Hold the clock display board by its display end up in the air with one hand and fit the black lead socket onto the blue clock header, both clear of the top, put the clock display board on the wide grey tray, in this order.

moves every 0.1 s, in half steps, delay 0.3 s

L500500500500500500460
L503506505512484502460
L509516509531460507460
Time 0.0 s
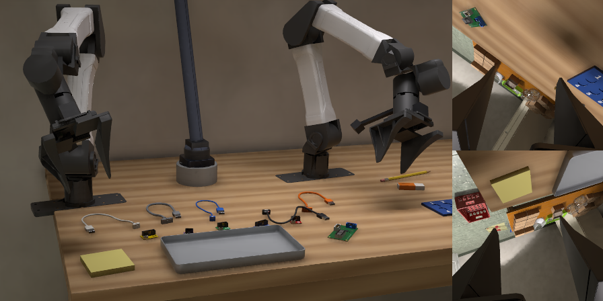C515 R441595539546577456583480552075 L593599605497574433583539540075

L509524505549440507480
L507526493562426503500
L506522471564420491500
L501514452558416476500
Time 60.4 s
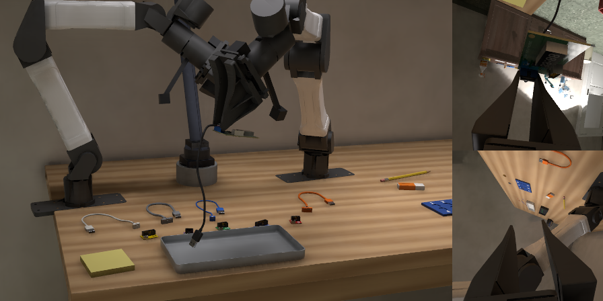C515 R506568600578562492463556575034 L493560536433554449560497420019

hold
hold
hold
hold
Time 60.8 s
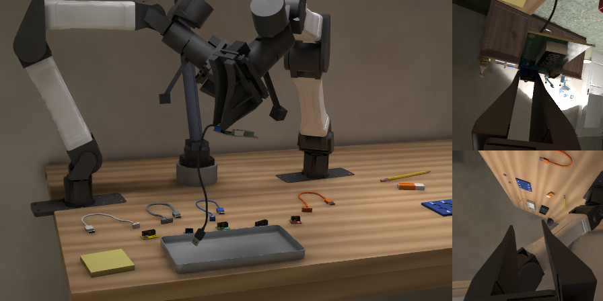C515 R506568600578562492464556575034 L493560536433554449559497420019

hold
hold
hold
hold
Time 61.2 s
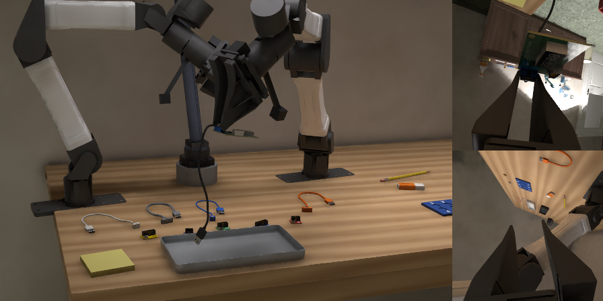C515 R506568600578562492464556575034 L493560536433554449559497420019

hold
hold
hold
hold
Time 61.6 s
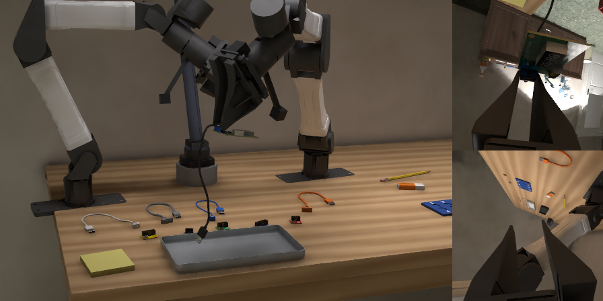C515 R506568600578562492464556575034 L493560536433554449559497420019

hold
hold
hold
hold
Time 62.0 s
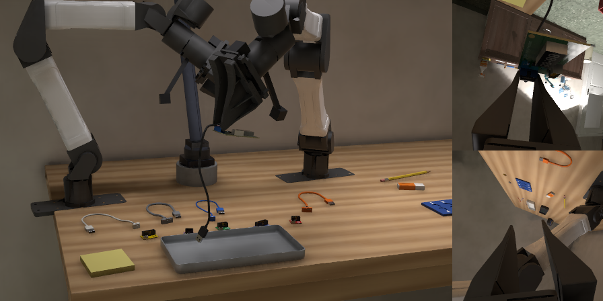C515 R506568600578562492464556575034 L493560536433554449559497420019

hold
hold
hold
R499506482504504499500 L492490487488502500500
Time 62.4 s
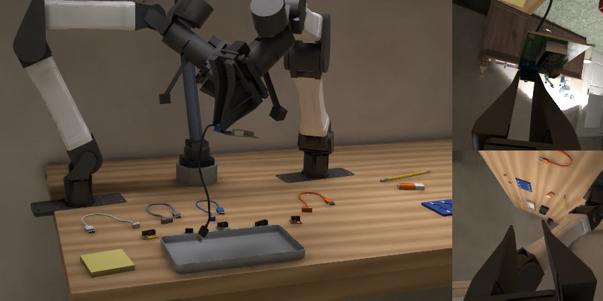C515 R506568600578562492464556575034 L493560536433554449559497420019

R494502461507510497500 L492486487481502503500
R484498431507516497500 L492504487482502501500
R475490407505520495500 L497526493486500500500
R462488387503526492500 L509536493488498496500
R452492372503530494500 L522542491489496494500
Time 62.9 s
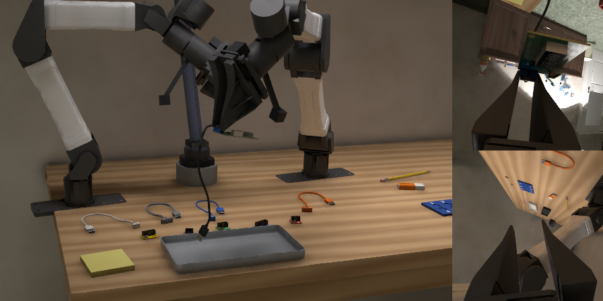C515 R506569595578562490467554577034 L493562535433553448559496420019

R440500368505534495500 L531550494491496491500
R436502372505536495500 L540564502496496485500
R426502382505536495500 L544594506505498480500
R419500389505536495500 L548618503513498478500
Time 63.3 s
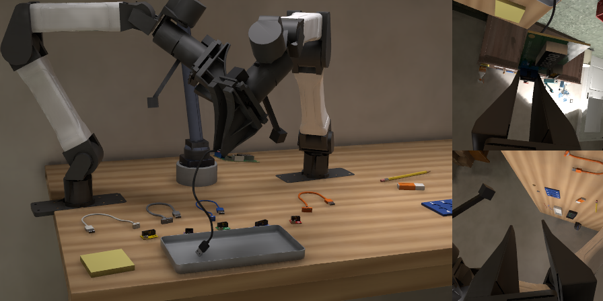C515 R498566573576559474488553584034 L495576535436558450560497420019

R406496396503536492500 L541610494509498479500
R397496402503538492500 L531598482505498482500
R391502414503536494500 L523596481504498486500
R391508426503536496500 L518592486504498488500
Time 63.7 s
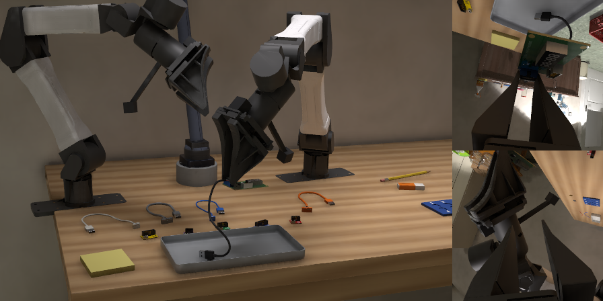C515 R488565556571557459508552585034 L500588537441565453560497420019

R401512441502530498500 L516582490503498492500
R415514456502524498500 L515570494503498494500
R435512473502516500500 L515560496503500494500
R456510486502510500500 L515552496
